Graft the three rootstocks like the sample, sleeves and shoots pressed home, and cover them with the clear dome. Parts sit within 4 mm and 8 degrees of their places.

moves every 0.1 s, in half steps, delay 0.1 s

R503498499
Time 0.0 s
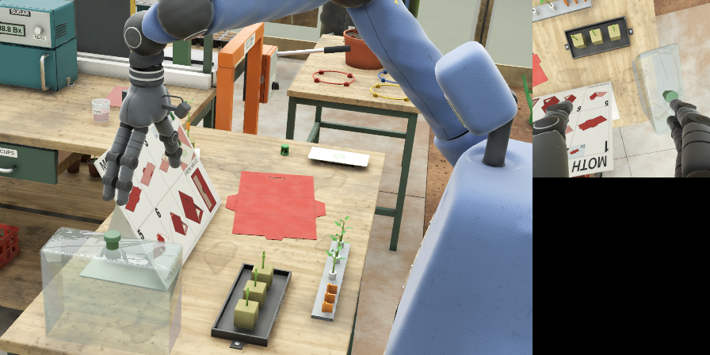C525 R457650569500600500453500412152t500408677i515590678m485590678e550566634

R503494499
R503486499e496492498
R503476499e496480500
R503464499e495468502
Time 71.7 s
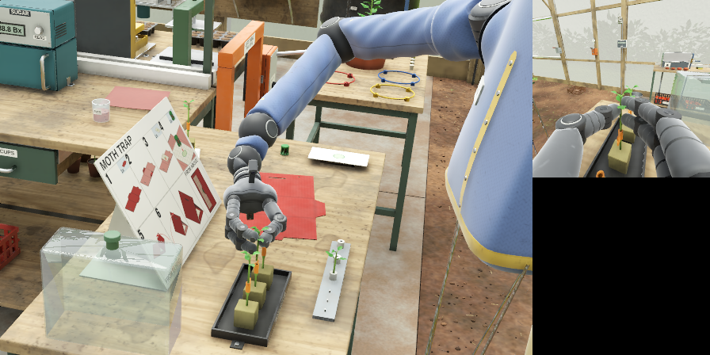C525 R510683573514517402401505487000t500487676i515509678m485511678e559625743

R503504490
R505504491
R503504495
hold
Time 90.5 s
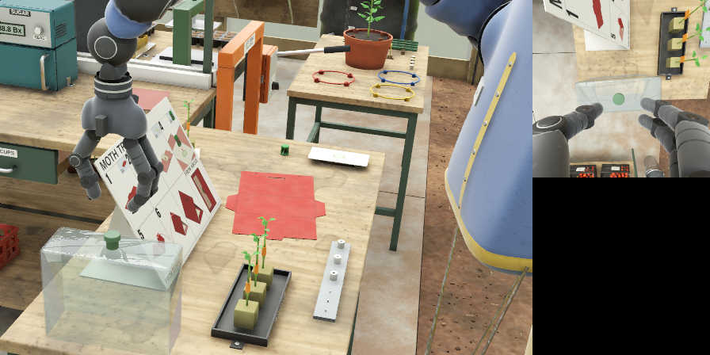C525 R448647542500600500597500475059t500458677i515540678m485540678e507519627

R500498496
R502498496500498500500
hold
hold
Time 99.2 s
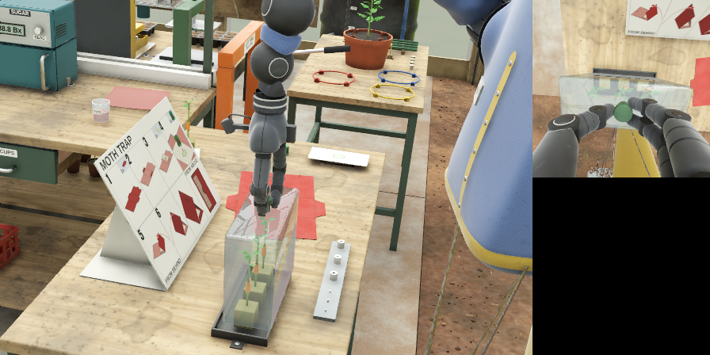C525 R513660569502600498520502598018t500479676i515519678m485519678e522500652

hold
R500500500497500501500
R496502504
R487504507495500497500
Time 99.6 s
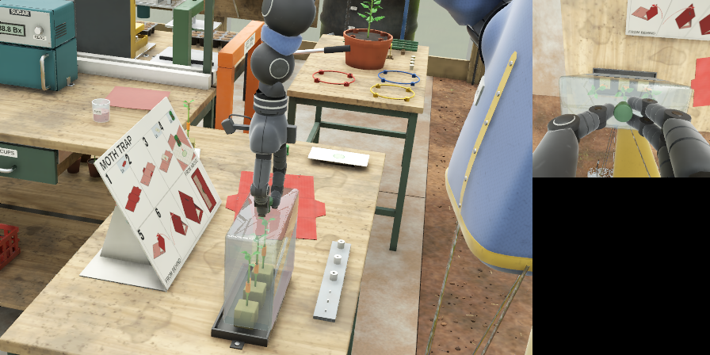C525 R513660569502600497520503598018t500479676i515519678m485519678e521500653

R480506508494500495500
R480508508494500495500e487530538
R486506506497500496500e485534535
R492502503e485534530
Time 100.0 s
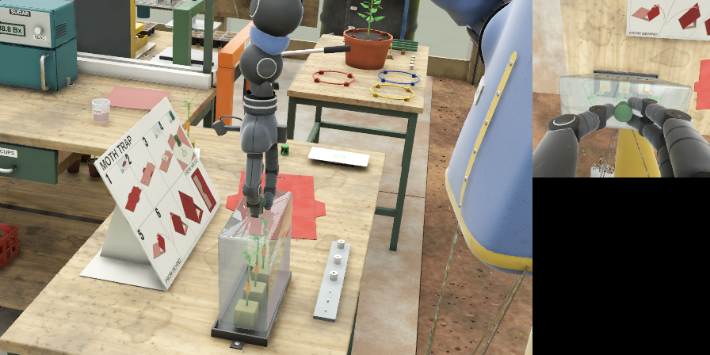C525 R509662571505600493520506598018t500479676i515519678m485519678e520504659

R496500503e488530528
R498498504
R499500506
R502502501501500503500
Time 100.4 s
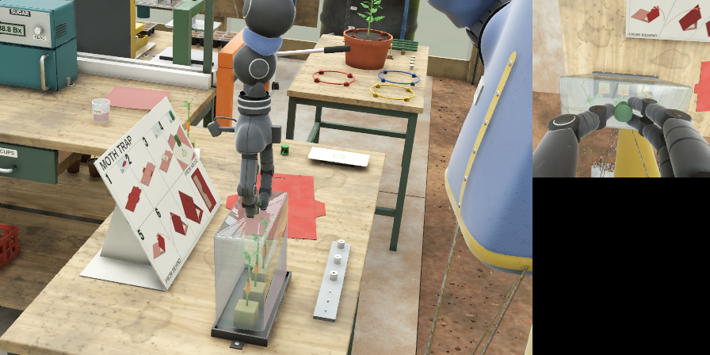C525 R507663573506600493520506598018t500479676i515519678m485519678e518509664

R507506495503500504500
R515510488505500507500
R517510484505500507500
R517508484505500507500
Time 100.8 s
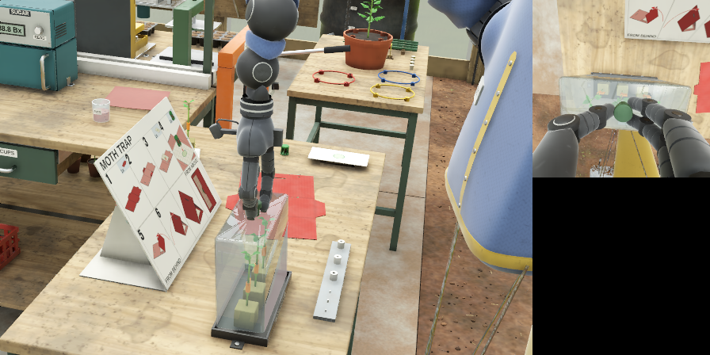C525 R508664572503600494519505598017t500479676i515519678m485518678e517509661

R513506488
R510502494503500504500
hold
hold
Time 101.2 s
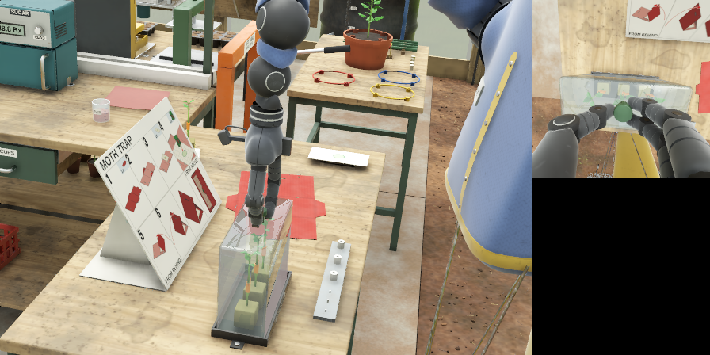C525 R511666570499600497519503598017t500479676i515519678m485518678e516509656

R502498496
hold
hold
hold
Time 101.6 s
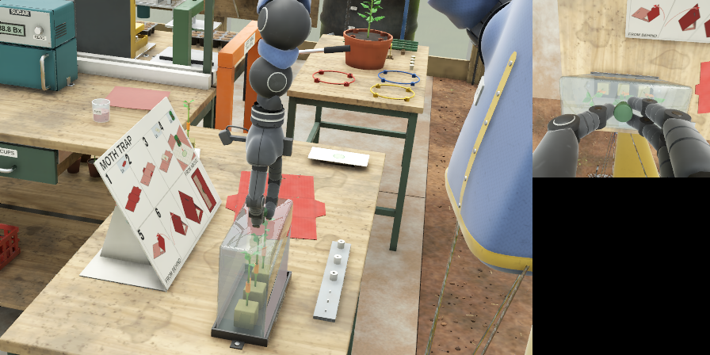C525 R511666570499600497519503598017t500479676i515519678m485518678e516509655

R502498496
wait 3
Rt500505499i500495499m500497499
R504496497t500499500i500499500m500499500
Rt500498500i500502500m500502500
R501496498t500497500i500503500m500503500
R501496498t500497500i500504500m500504500
Rt500493500i500509500m500509500
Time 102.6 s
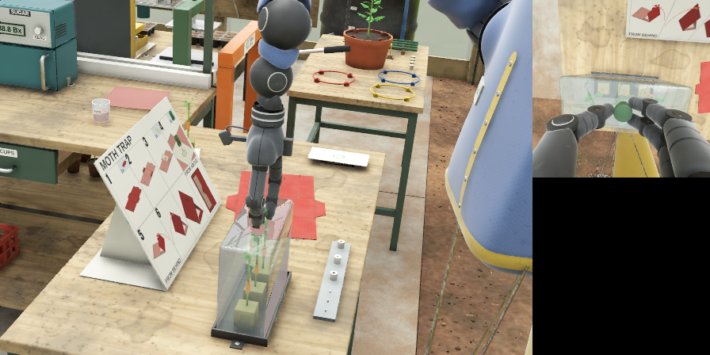C525 R511666570499600497519503598022t500476677i515521679m485520678e516509655

Rt500488500i500514500m500516500
Rt500489500m500513500
R502492496m500508500
R502486496
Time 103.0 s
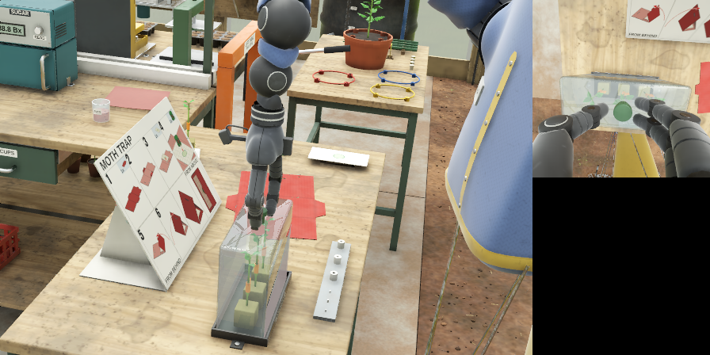C525 R511666570499600497519503598045t500466677i515533679m485533678e516509655

R504468497
R504450497e525470517
R505434498e535458520
R514430498e537456519
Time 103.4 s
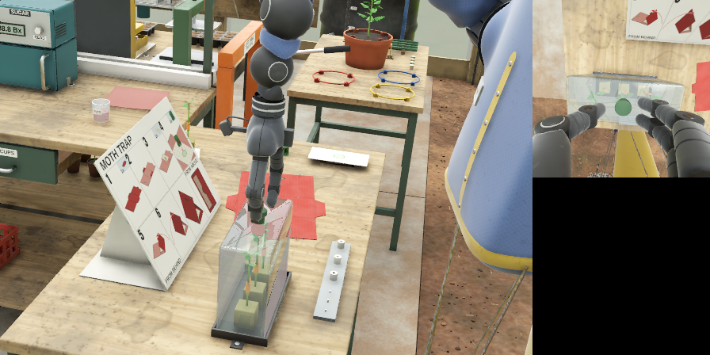C525 R511660570499600497519503598050t500463677i515536679m485536678e519505657

R533438497e534462517
R554446496e532466516
R573458497e531468514
R587466497e529470508
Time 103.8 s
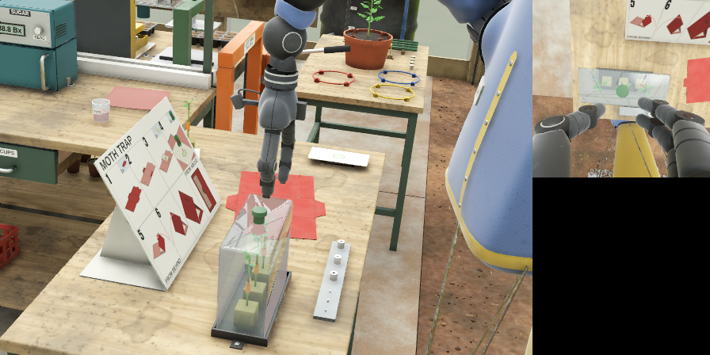C525 R519646570499600497519503598050t500463677i515536679m485536678e529494660

R584474498e522476505
R569478497e518482505
R545486496e509490505
R524494497e504498506
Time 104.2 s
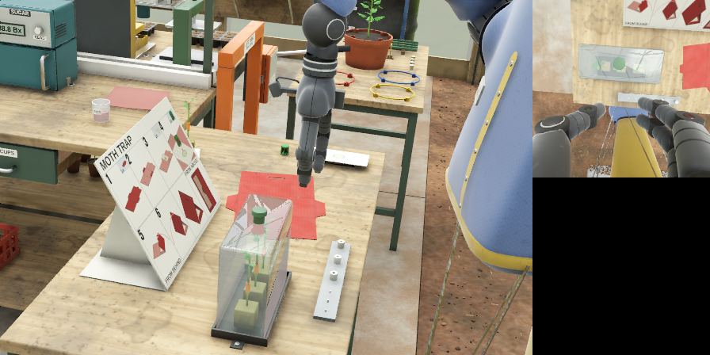C525 R533642570498600497519503598050t500463677i515536679m485536678e533489660

R510496498e500502509
Re498502508
hold
hold
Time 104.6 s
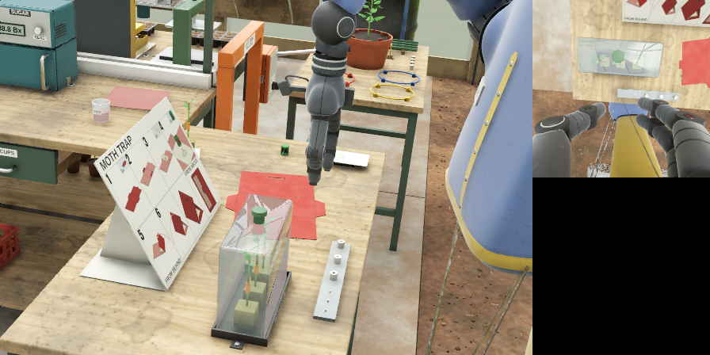C525 R536641570499600497519503598050t500463677i515536679m485536678e534489660

hold
hold
hold
hold
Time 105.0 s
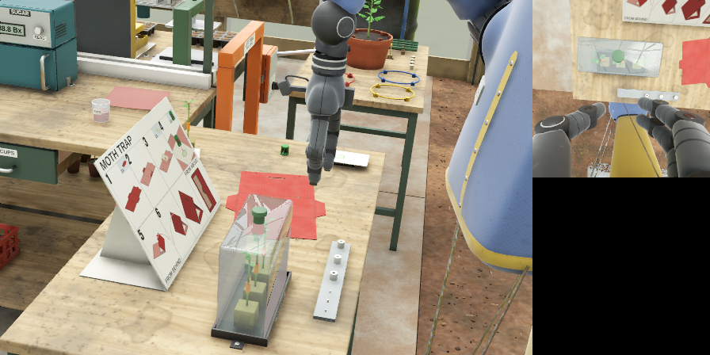C525 R536641570499600497519503598050t500463677i515536679m485536678e533489660

hold
hold
hold
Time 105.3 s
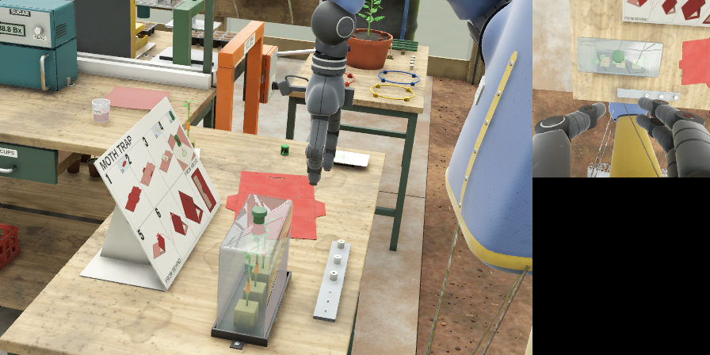C525 R536641570499600497519503598050t500463677i515536679m485536678e533489660

hold
hold
hold
hold
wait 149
done
